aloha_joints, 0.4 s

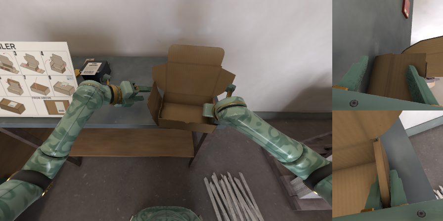R joints 43 37 -47 124 53 -115 100, 528 -201 28, 63 -9 -77, -14 -99 0, 9. L joints 37 27 -25 113 74 -72 69, 569 90 93, 54 -68 -49, -8 -63 77, 63. Torso joints 238. Base. Head 0 52. Camera 183 1 466, 62 0 -78, 0 -100 0
[0.646, 0.475, -0.436, 1.972, 1.284, -1.256, 1.204, 0.58, 0.754, 0.653, -0.819, 2.165, 0.930, -2.011, 1.743, 0.09, 0.238, 0.000, 0.000, 0.000, 0.000, 0.901]

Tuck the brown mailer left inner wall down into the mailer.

[0.792, 0.338, -0.619, 1.992, 1.099, -1.498, 1.443, 0.54, 0.739, 0.661, -0.840, 2.151, 0.858, -1.947, 1.724, 0.08, 0.237, 0.000, 0.000, 0.000, -0.001, 0.901]
